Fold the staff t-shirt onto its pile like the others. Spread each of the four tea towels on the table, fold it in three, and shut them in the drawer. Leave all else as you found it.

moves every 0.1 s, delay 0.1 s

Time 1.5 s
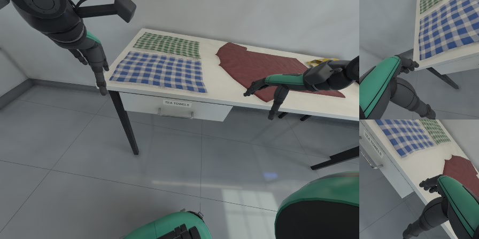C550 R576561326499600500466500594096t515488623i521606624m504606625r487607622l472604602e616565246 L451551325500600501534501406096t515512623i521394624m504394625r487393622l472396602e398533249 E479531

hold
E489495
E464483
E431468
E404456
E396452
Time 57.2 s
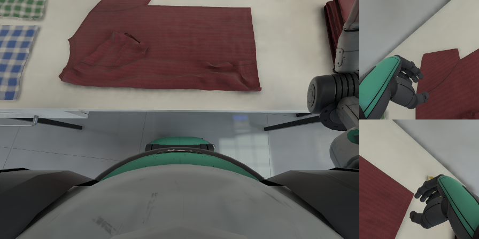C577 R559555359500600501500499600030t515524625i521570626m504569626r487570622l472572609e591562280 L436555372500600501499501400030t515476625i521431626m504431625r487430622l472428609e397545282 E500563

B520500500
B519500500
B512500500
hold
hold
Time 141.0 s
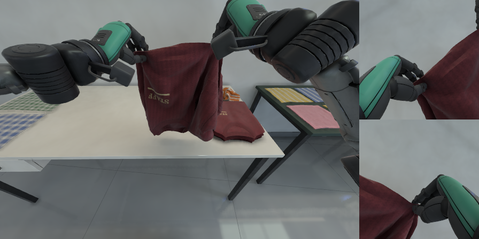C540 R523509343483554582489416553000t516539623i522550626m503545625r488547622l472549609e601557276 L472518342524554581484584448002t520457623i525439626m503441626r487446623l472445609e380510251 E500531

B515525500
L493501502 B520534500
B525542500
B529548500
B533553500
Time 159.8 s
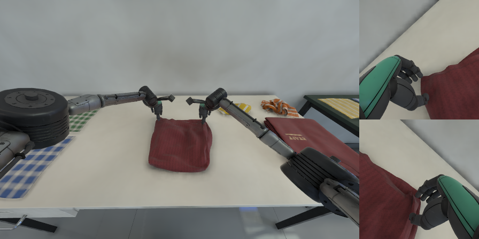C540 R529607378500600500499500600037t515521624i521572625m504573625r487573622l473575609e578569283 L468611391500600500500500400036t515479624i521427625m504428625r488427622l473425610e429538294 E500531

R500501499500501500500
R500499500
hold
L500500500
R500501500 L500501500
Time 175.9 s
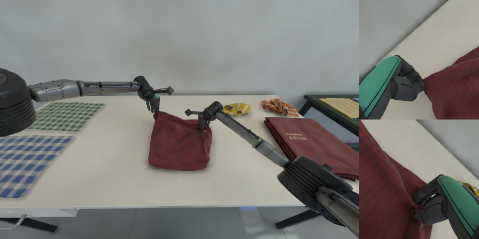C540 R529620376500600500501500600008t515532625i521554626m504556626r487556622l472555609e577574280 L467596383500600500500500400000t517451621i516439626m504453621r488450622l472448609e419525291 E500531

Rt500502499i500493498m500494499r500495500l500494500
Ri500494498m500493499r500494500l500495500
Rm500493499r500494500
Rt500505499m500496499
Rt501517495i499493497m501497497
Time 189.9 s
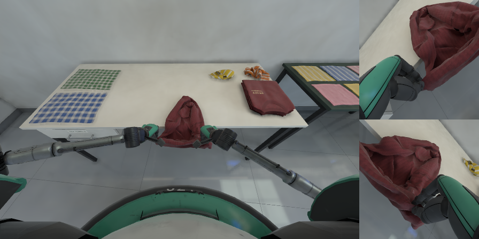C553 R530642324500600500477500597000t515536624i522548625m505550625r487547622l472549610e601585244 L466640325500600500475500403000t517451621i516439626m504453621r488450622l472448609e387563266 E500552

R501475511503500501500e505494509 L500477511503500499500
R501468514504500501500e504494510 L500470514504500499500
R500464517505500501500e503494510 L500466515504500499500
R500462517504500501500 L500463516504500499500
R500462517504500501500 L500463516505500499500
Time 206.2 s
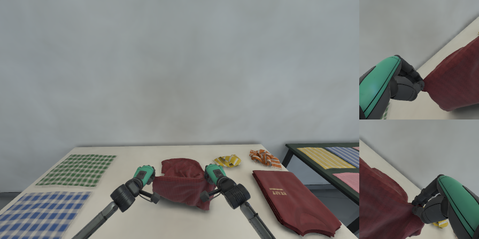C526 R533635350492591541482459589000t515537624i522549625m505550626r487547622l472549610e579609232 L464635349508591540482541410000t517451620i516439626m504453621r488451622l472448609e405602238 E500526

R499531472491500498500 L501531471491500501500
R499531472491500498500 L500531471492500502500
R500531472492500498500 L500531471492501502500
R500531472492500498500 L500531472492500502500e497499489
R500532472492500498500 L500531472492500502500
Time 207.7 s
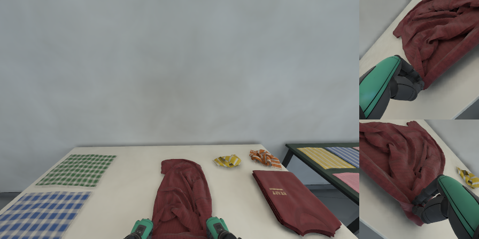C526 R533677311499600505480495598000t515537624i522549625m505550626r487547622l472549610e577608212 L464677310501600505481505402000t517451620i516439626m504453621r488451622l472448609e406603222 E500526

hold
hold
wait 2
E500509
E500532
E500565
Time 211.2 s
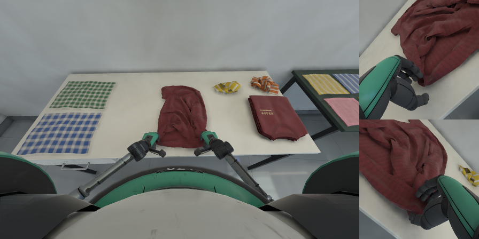C557 R534667315499600504480495598037t515521625i521573625m504572625r487573622l473575609e578596218 L464667315501600505481505402036t515479624i521428625m504427625r488427622l473425609e406591227 E500557

R505475498 L494475499
R509470500500498500500 L491471500500501500500
R512470501499497500500 L489470501499503500500e476483507
R515472506499495500500 L486471506498506500500
R517474511498493499500 L483473512498508500500
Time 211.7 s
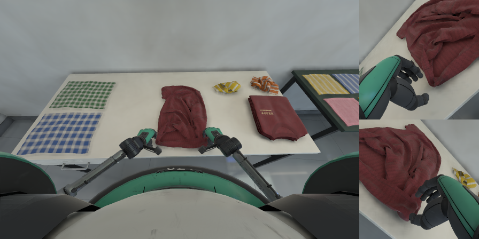C557 R538653315499600504477496597037t515521625i521573625m504572625r487573622l473575609e587591218 L459653315501600504478504403036t515479624i521428625m504427625r488427622l473425609e395583229 E500557

R520476518498492499500e533486526 L480476519498508500500
R523478523498492499500e531485530 L478479524498508501500
R524482526498492500500 L478482526498507501500
R522486525498493500500 L480486525498506500500
R517491519498496500500 L484491519499505500500
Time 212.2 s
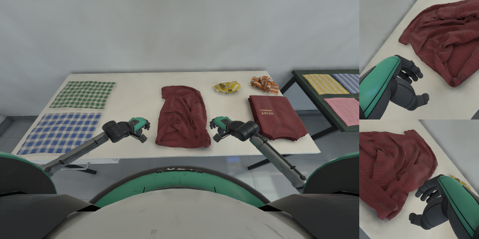C557 R548643324500600502465499594037t515521625i521573625m504572625r487573622l473575609e599586228 L450643323500600501466501406036t515479624i521428625m504427625r488427622l473425609e387575238 E500557

R510495512499497500500 L489495512
R505497505 L495497505500501500500
hold
hold
hold
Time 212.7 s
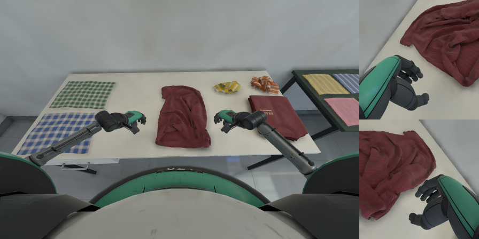C557 R553640330500600500461500592037t515521625i521573625m504572625r487573622l473575609e603583234 L445640329500600500461500408036t515479624i521428625m504427625r488427622l473425609e385571242 E500557

hold
hold
hold
R499501500 L500500500
hold
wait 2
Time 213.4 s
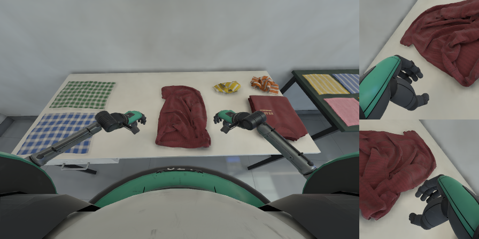C557 R553640330500600500461500592037t515521625i521573625m504572625r487573622l473575609e603583234 L445640329500600500462500408036t515479624i521428625m504427625r488427622l473425609e385571242 E500557

B503501500
B510502500
R500500501 B520504500
B527505500
B527505500
B520504500
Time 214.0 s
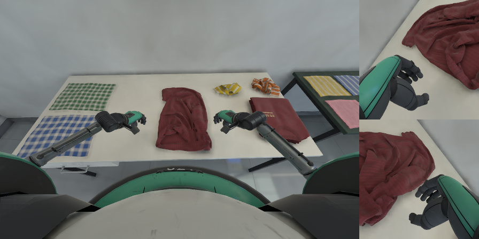C557 R553640330500600500461499592037t515521625i521573625m504572625r487573622l473575609e602583236 L445640330500600501462501408036t515479624i521428625m504427625r488427622l473425609e384572243 E500557

hold
hold
hold
hold
hold
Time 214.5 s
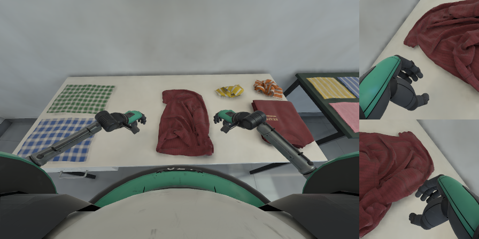C557 R553640330500600500461500592037t515521625i521573625m504572625r487573622l473575609e602583235 L445640330500600500462500408036t515479624i521428625m504427625r488427622l473425609e384572243 E500557

hold
hold
hold
hold
hold
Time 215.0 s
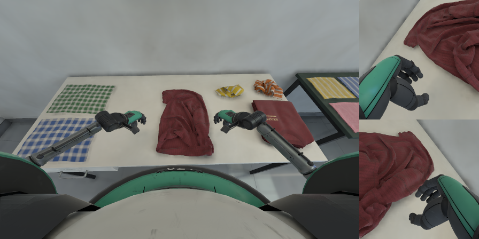C557 R553640330500600500461500592037t515521625i521573625m504572625r487573622l473575609e603583233 L445640329500600500462500408036t515479624i521428625m504427625r488427622l473425609e385571241 E500557

R494500499500499500500 L499498501
R485500499500497500500 L497497505500499500500
R471500498500494500500 L495495509500498500500
R460500496500492500500 L494492511500497500500
R450501494500489500500 L493490514500496500500
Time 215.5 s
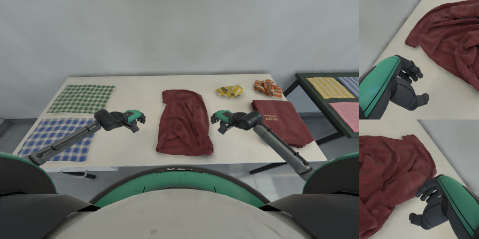C557 R545640329500600500455500589037t515521625i521573625m504572625r487573622l473575609e599586236 L444638331500600500463500407036t515479624i521428625m504427625r488427622l473425609e385571243 E500557

R445501493500488500500 L493489518500496500500
R445501493500487500500 L494489522500496500500
R446502494500487500500 L496490523500496500500
R449503494500487500500 L497491524500496500500
R450503495500487500500 L498492525500496500500
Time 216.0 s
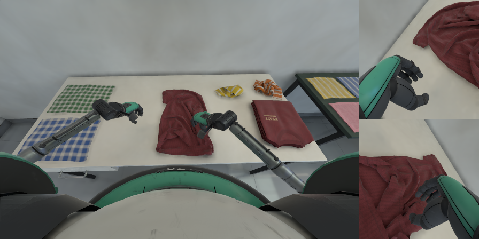C557 R520641326500600500439500579037t515521625i521573625m504572625r487573622l473575609e589592243 L441634340500600500469500405036t515479624i521428625m504427625r488427622l473425609e387572247 E500557

R453503495500487501500 L498493527500495500500
R455504495500487501500 L499494528500495500500
R457505495500487500500 L499495529500496500500
R458506495500488500500 L500496530501496500500
R461508496500488500500 L500497531502494500500
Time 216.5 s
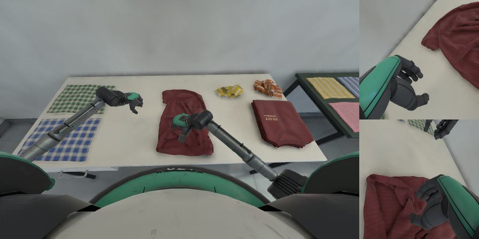C557 R494644323501600500421501561037t515521625i521573625m504572625r487573622l473575609e574596254 L440630356500600499477500403036t515479624i521428625m504427625r488427622l473425609e394577259 E500557

R463512496500488501500 L501499532503493500500
R466522497501489501500 L504499534504491500500
R468533497500489501500 L508500535505490500500
R473539498500490500500 L511500535506490500500
R478537499500492500500 L510500531505491500500
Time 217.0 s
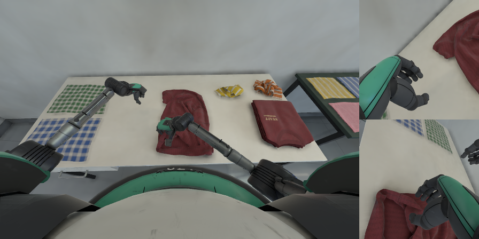C557 R475655321500600500410500544037t515521625i521573625m504572625r487573622l473575609e561596261 L442630373501600505492505400036t515479624i521428625m504427625r488427622l473425609e406580270 E500557

R486528499501495500500 L508499523504493500500
R492518499501497501500 L505499514503495500500
R496508499 L503500506
L501499502
R500500499500500500500
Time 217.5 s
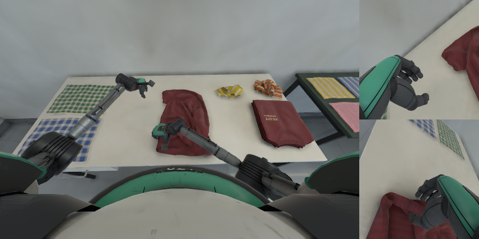C557 R469665321500600500407500537037t515521625i521573625m504572625r487573622l473575609e556596262 L445630382500600510501510400036t515479624i521428625m504427625r488427622l473425609e412581274 E500557

R501500500
hold
hold
L499500500
R500499501 L499500501
hold
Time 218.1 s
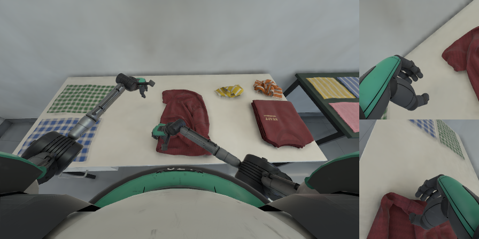C557 R470665321500600500407500537037t515521625i521573625m504572625r487573622l473575609e556596263 L445630382500599510500510401036t515479624i521428625m504427625r488427622l473425609e412581274 E500557

hold
hold
R500501499
R500503499
R499507499
R499509499
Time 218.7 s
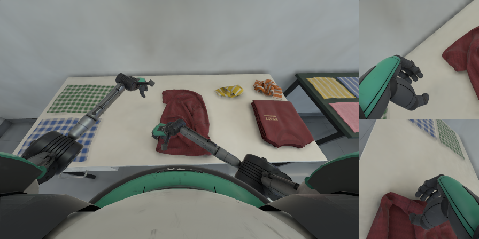C557 R470666321500600500407500537037t515521625i521573625m504572625r487573622l473575609e556596263 L445630382500599510500510401036t515479624i521428625m504427625r488427622l473425609e412581274 E500557

R499511498
R499511498
R499512498
R499510499
R499508499
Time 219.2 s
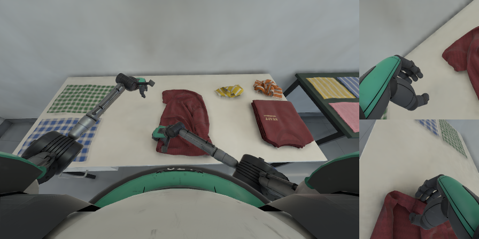C557 R469672320500600500407500537037t515521625i521573625m504572625r487573622l473575609e553596263 L445630382500599510501510401036t515479624i521428625m504427625r488427622l473425609e412581274 E500557

R499505499
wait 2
R500500500
hold
Rt500504500i500498500m500498500r500497500l500498500
Rt500506500i500496500m500495500r500495500l500495500
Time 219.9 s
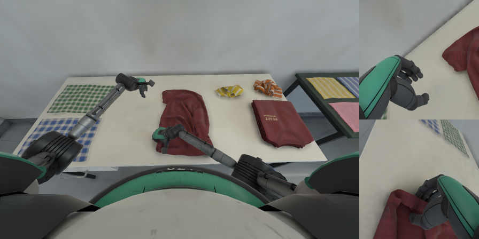C557 R469674320500600500407500537037t515521625i521573625m504572625r487573622l473575609e552596263 L445630382500599510500510401036t515479624i521428625m504427625r488427622l473425609e412581274 E500557

Rt500506500i500496500r500495500
Rt500505500i500496500m500495500r500495500l500495500
Rt500505500i500496500m500495500r500495500l500495500
Rt500505500i500496500m500495500r500495500l500495500
Rt500505500i500496500m500495500r500495500l500495500
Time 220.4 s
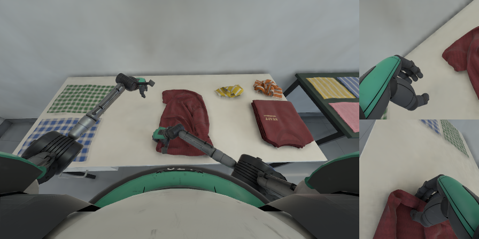C557 R469674320500600500407500537023t515529625i521567625m504566625r487566622l472568609e552596263 L445630382500599510501510401036t515479624i521428625m504427625r488427622l473425609e412581274 E500557

Rt500505500i500496500m500495500r500495500l500495500
Rt500505500i500496500m500495500r500495500l500495500
Rt500505500i500496500m500495500r500495500l500494500
Rt500506500i500495500m500495500r500494500l500494500
Rt500506500i500495500m500495500r500494500l500494500
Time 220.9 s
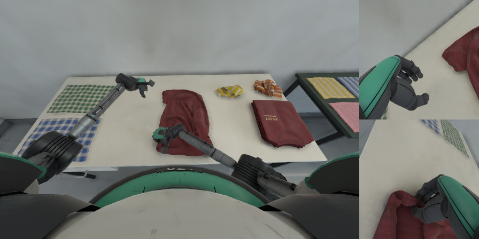C557 R469674320500600500407500537007t515537625i521561625m504557625r487557622l472559609e552596263 L445630382500599510500510401036t515479624i521428625m504427625r488427622l473425609e412581274 E500557

Rt500506500i500495500m500495500r500494500l500494500
Rt500507499i500495500m500495500r500494500l500494500
Rt500507499i500494500m500494500r500494500l501495500
Rt500504499i500492499m500493499
Rt500504498i500491498
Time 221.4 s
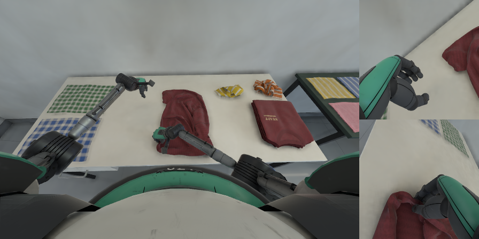C557 R469674320500600500407500537001t515539626i522557627m503552627r487548622l472550610e552596263 L445630382500599510500510401036t515479624i521428625m504427625r488427622l473425609e412581274 E500557

Rt500507498i499494498m501496498
Rt501522493i498489496m501493496
Rt503535486i498484493m501490494
Rt505542479i498478490m501487493
hold
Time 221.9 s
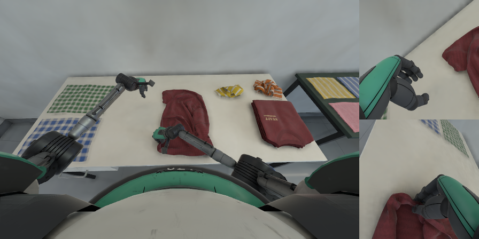C557 R469674320500600500407500537000t515539626i521554626m503551627r487547622l473549609e552596263 L445630382500599510500510401036t515479624i521428625m504427625r488427622l473425609e412581274 E500557

hold
R500496500
R500492500
R500484500
R500478500
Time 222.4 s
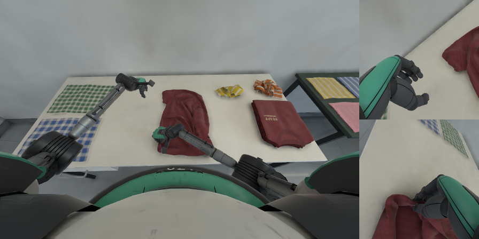C557 R469672320500600500407500537000t515542625i522555627m502550627r487547622l473549609e553596262 L445630382500599510501510401036t515479624i521428625m504427625r488427622l473425609e412581274 E500557

R501472500
R501470500
R501469501
R502469501
R503471502
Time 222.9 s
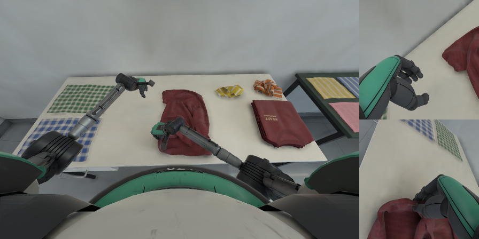C557 R469659320500600500407500537000t515542625i522555627m502550627r487547622l473549609e558596262 L445630382500599510500510401036t515479624i521428625m504427625r488427622l473425609e412581274 E500557

R504474503
R502481502
R502488501
R501495500
hold
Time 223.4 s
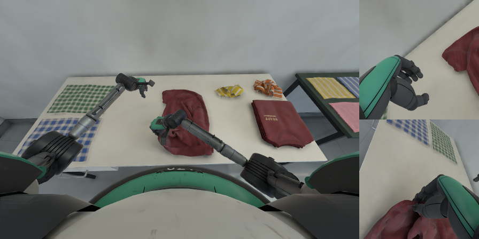C557 R470647321500600501407500537000t515542625i522555627m502550627r487547622l473549609e561595263 L445630382500599510501510401036t515479624i521428625m504427625r488427622l473425609e412581274 E500557

hold
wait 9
R503498501500501500500
R508497503500503501500
R516494507501506501500
R523492511501509502500
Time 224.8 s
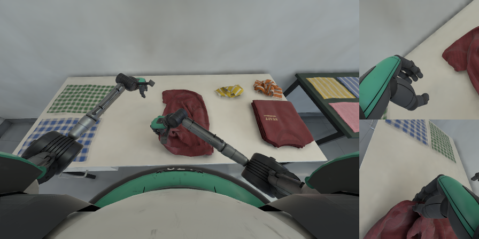C557 R473647322499600500408499540000t515542625i522555627m502550627r487547622l473549609e563595262 L445630382500599510501510401036t515479624i521428625m504427625r488427622l473425609e412581274 E500557

R529489514502512503500
R531488515502513503500
R532488515502513503500
R531488516502513503500
R530489515502512502500
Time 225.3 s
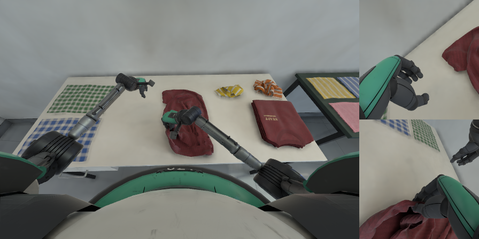C557 R486642329495600504417494556000t515542625i522555627m502550626r487547622l473549609e571596258 L445630382500599510500510401036t515479624i521428625m504427625r488427622l473425609e412581274 E500557

R526490513501510502500
R520492509501508501500
R513496505501505501500
R505498502
R501499501500501500500
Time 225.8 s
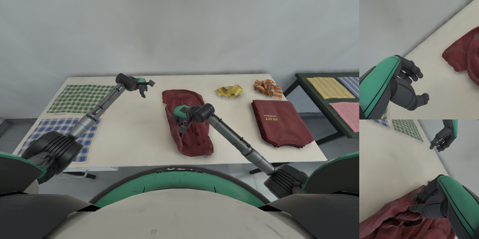C557 R498637335493599507428490569000t515542625i522555627m502550626r487547622l473549609e577595254 L445630382500599510500510401036t515479624i521428625m504427625r488427622l473425609e412581274 E500557

hold
hold
hold
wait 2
R500499500e499504500 L500499500e497502501
Re500507500 Le497504501
